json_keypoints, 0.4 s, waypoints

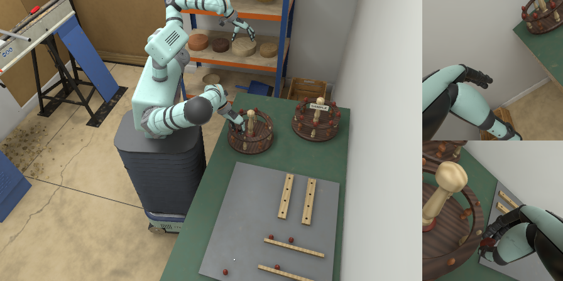R 395 -141 1015, 1 -1 -100, 88 -47 1, 10, tips 13 27 104, 20 50 105, 5 51 105. L 401 370 1147, 0 0 -100, -100 0 0, 81, tips 13 10 103, 18 -89 104, 3 -90 105. Base. Camera 452 -1070 2014, -12 65 -75, 99 10 -8
{"right": {"points": [393.8, -140.1, 1134.7, 381.8, -133.5, 1014.5, 408.6, -147.9, 1014.9], "thumb": [13.4, 27.4, 104.1], "index": [20.1, 49.8, 105.2], "middle": [4.9, 50.9, 104.8]}, "left": {"points": [400.9, 369.8, 1267.0, 350.6, 370.1, 1147.0, 451.2, 369.8, 1147.0], "thumb": [12.7, 10.3, 103.3], "index": [17.8, -89.1, 104.2], "middle": [3.4, -89.6, 105.2]}, "base": [0.0, 0.0, 0.000]}

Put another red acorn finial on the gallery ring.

{"right": {"points": [368.5, -51.2, 1133.4, 359.5, -47.4, 1013.4, 377.9, -55.1, 1013.4], "thumb": [13.9, 34.2, 102.3], "index": [19.3, 46.0, 104.0], "middle": [4.9, 47.3, 103.6]}, "left": {"points": [400.9, 370.5, 1266.9, 350.5, 370.6, 1146.9, 451.1, 370.5, 1146.9]}}
